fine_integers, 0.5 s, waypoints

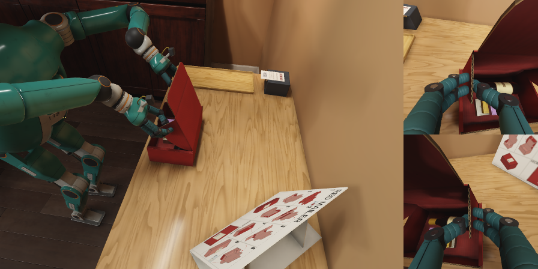R 617 -111 958, 71 17 -69, 12 -99 -12, 0, tips 0 -5 145, 12 9 146, -12 10 145. L 614 117 960, 72 -16 -68, -10 -99 13, 0, tips 0 6 144, 12 -8 147, -12 -9 145. Base. Camera 793 -617 1499, -8 67 -73, 99 15 3
61749,-11141,95848,-27479,-893,-11590,0,0,-518,14482,1151,918,14625,-1151,988,14532,61434,11748,96036,27432,-598,11791,0,0,621,14446,1152,-840,14698,-1152,-910,14500,0,0,0

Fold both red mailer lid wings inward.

58866,-11041,91317,-26134,-1791,-12362,0,0,1254,13434,1152,-1247,13679,-1151,39,14121,58608,11581,91104,26104,-1512,12457,0,0,-1128,13449,1151,1531,13608,-1151,-187,14162,5,-4,1
